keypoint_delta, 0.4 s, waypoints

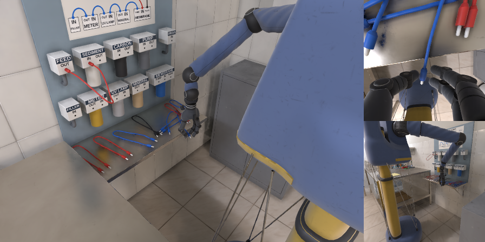R 81 879 1127, 2 100 -3, 83 0 56, 23, tips 0 -23 177, 15 22 179, -15 22 178. Base. Camera 1644, 3 57 82, 100 -4 0

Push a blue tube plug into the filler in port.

R496499503505499510491499494t500504500i500495500m500495500 B500500500
